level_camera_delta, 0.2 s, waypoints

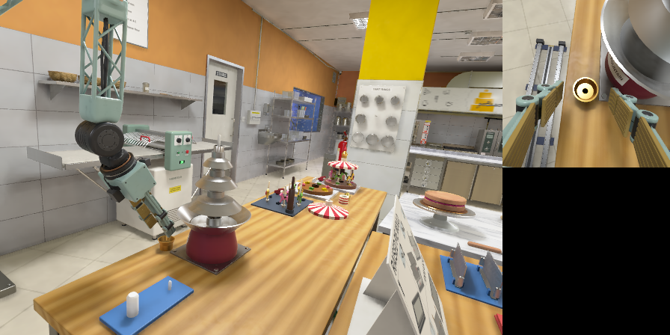R -264 379 819, 30 85 44, 83 0 -56, 82. Camera 1344, 2 20 98, 100 -9 0

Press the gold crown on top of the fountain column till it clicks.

R501503501500500500501
